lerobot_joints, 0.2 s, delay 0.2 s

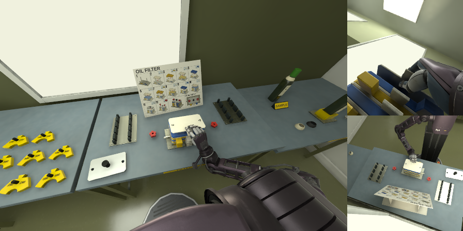R joints -11 54 -42 107 -126 -68 147, 385 -196 135, 97 23 -3, 0 13 99, 0, tips 12 34 104, 17 44 106, 1 43 104, -11 42 102, -24 40 91. Torso joints 734. Base. Head -20 50. Camera 122 -29 600, 60 -22 -77, -34 -94 0
{"j1.pos": -11.3, "j2.pos": 53.9, "j3.pos": -42.4, "j4.pos": 106.6, "j5.pos": -126.2, "j6.pos": -68.4, "j7.pos": 147.0, "grip.pos": 0, "thumb_x.pos": 11.9, "thumb_y.pos": 33.5, "thumb_z.pos": 104.1, "index_x.pos": 17.2, "index_y.pos": 44.2, "index_z.pos": 105.9, "middle_x.pos": 1.4, "middle_y.pos": 42.5, "middle_z.pos": 104.2, "ring_x.pos": -10.8, "ring_y.pos": 41.8, "ring_z.pos": 101.9, "little_x.pos": -23.5, "little_y.pos": 39.6, "little_z.pos": 90.9, "t1.pos": 733.6, "forward.pos": 0.0, "left.pos": 0.0, "turn_left.pos": 0.0, "pan.pos": -20.1, "tilt.pos": 50.0}

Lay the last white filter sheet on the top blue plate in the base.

{"j1.pos": -12.7, "j2.pos": 55.0, "j3.pos": -42.2, "j4.pos": 109.1, "j5.pos": -122.5, "j6.pos": -65.6, "j7.pos": 146.1, "grip.pos": 0, "thumb_x.pos": 11.9, "thumb_y.pos": 70.5, "thumb_z.pos": 79.1, "index_x.pos": 15.2, "index_y.pos": 15.2, "index_z.pos": 87.9, "middle_x.pos": 4.0, "middle_y.pos": 33.6, "middle_z.pos": 99.2, "ring_x.pos": -10.5, "ring_y.pos": 40.6, "ring_z.pos": 101.5, "little_x.pos": -21.5, "little_y.pos": 37.6, "little_z.pos": 89.9, "t1.pos": 733.6, "forward.pos": 0.0, "left.pos": -0.1, "turn_left.pos": 0.0, "pan.pos": -20.0, "tilt.pos": 50.0}
